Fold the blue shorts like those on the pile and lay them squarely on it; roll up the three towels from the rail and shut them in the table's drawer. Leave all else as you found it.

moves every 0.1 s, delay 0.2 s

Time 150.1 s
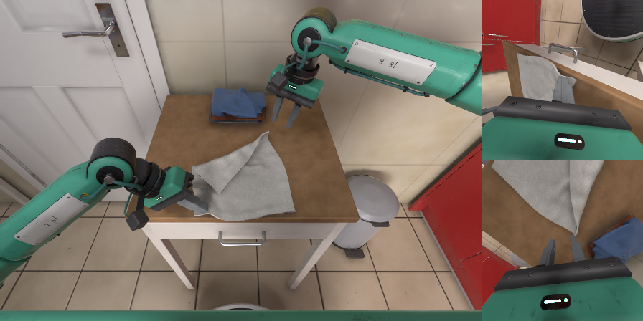C551 R523600362486599500413487547030e613555318 L478624312565576500424565500000e370621271 E500550

hold
hold
hold
R500500496500499501494 L499500499
R500502492500497502500 L500497500
R500503486501495504494 L500493500
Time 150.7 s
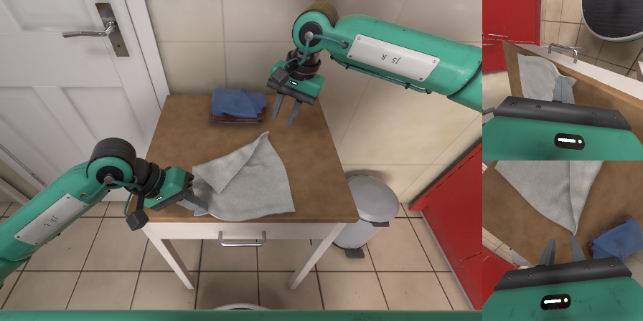C551 R523599362486599500412487547030e613555318 L478624312565576500424565500000e370621271 E500550

R500505481502493506500 L500490500
R501506477502491508494 L499488501
R501508474502490509500 L499488503
R500509474503491509496 L498492505
R500510476503491509500 L498496506
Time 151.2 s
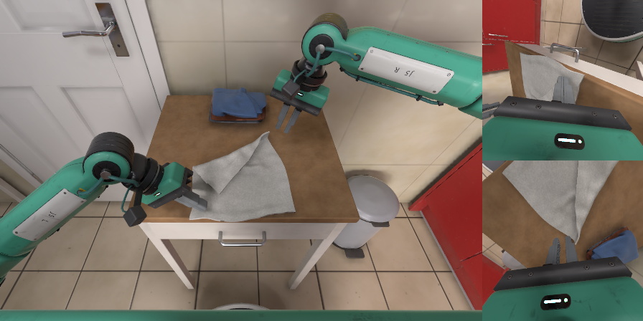C551 R523602353476597500409477535012e622560312 L477620313564577500423564500000e370619274 E500550

R500510478502491509497 L498498509
R500510479502492509500 L498499512
R500510480503493508500 L498499514
R500510481503493508500 L498499516
R500511483503493508500e515508484 L498498516
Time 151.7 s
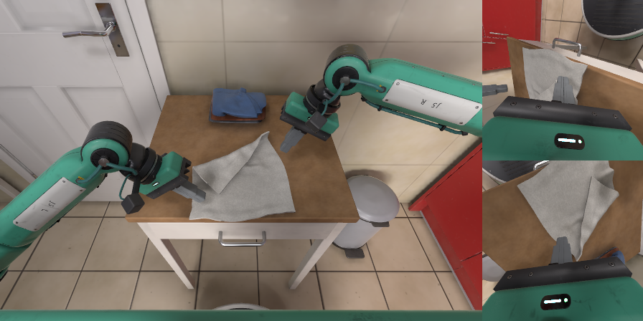C551 R523607343462592499410463521000e629566305 L476619317564577499423564500000e370619276 E500550

R500512485503494508500e512509485 L497499515
R500512486503495507500 L497499513
R500511488503495507500 L498499510
R500512490503496507500 L499501507
R500513491503496507500 L500503504
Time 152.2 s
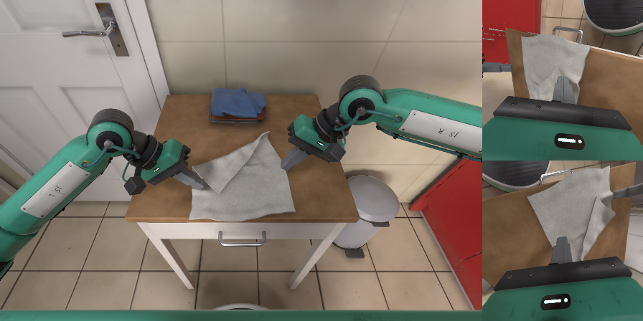C551 R523613334449586499414449508000e636571297 L475618326564577499423564500000e372618280 E500550

R500513492502497506500 L500505502
R500511493502498505500 L499507501
R499507496501498503500 L499505500
R499504497501499502500 L499503500
hold
